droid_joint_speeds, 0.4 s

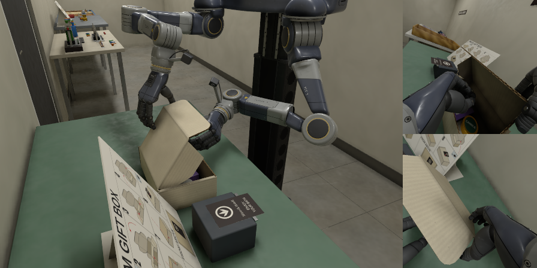R joints 13 97 -93 86 78 -81 73, 489 11 954, -29 0 -96, 96 2 -29, 76, tips 15 1 124, 21 93 125, 4 92 125, -12 93 122, -27 91 108. L joints 52 37 -123 113 -48 -92 159, 471 95 904, 86 -36 -37, -44 -89 -15, 0, tips 15 -43 123, 21 -52 125, 5 -49 125, -12 -51 122, -27 -53 109. Torso joints 543. Base. Camera 946 689 1328, -59 -65 -48, -73 68 -2

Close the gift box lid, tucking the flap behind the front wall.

[0.00, 0.00, 0.00, 0.00, 0.00, 0.00, 0.00, 0.21, 0.000, 0.000, 0.000, 0.000, -0.002, 0.001, 0.000, 0.000, 0.000, 0.000, 0.000, 0.000, 0.000, 0.000, 0.000, 0.02, 0.01, -0.03, 0.03, -0.01, -0.02, 0.00, 1.00, 0.000, 0.000, 0.000, 0.000, 0.000, 0.000, -0.004, 0.000, 0.000, 0.000, 0.000, 0.000, 0.000, 0.000, 0.000, 0.000, 0.000, 0.000, 0.000]
